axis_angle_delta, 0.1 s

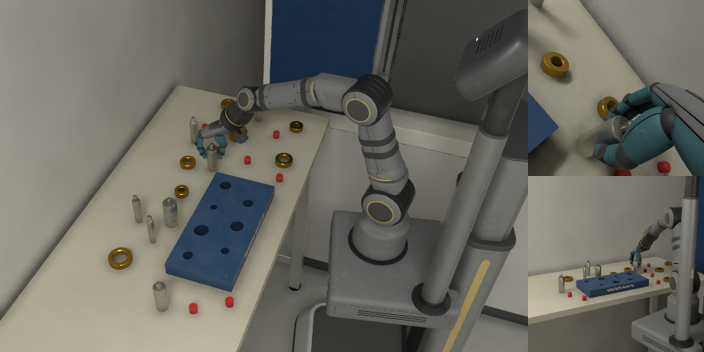R 509 -159 55, 0 0 -100, 100 -8 0, 26, tips 13 19 104, 20 57 105, 5 58 105. Base. Camera 254 1010 1118, 7 -72 -69, -99 -12 2

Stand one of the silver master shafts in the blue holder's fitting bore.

position: 0.0 0.0 0.3; gripper: 0.9; thumb: 0.1 1.5 -0.3; index: -0.1 -0.7 -0.1; middle: 0.0 -0.9 -0.2
